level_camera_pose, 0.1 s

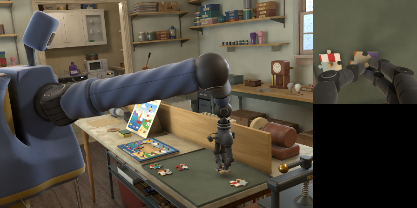R 275 595 1406, -1 100 1, -28 -1 96, 0, tips 0 -11 176, 15 16 178, -15 8 177. Base. Camera 656, -2 20 98, 100 8 0
R569649602499600501472499596000t500500500i500500500m500500500 B500500500

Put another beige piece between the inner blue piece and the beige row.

R568648602499600501472499596000t500504499i500496498m500500499
